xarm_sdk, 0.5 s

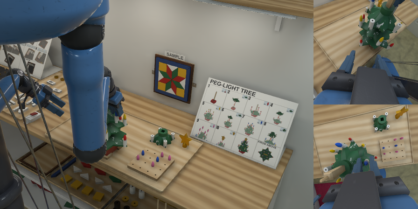R 447 -111 228, 40 -7 -91, -18 -98 0, 25. L 407 141 198, 36 -62 -70, -86 -50 0, 62. Base. Camera -604 -678 989, 80 30 -52, 37 -93 4
right.set_servo_cartesian([447.0, -111.4, 227.9, -179.7, -24.2, -10.6])
right.set_gripper_position(222)
left.set_servo_cartesian([407.0, 140.9, 197.8, -179.9, -46.0, -59.7])
left.set_gripper_position(561)
base.move(0.0, 0.0, 0.0)

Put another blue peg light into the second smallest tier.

right.set_servo_cartesian([441.5, -117.6, 261.0, -179.7, -24.2, -10.6])
base.move(-0.1, 0.0, 0.0)
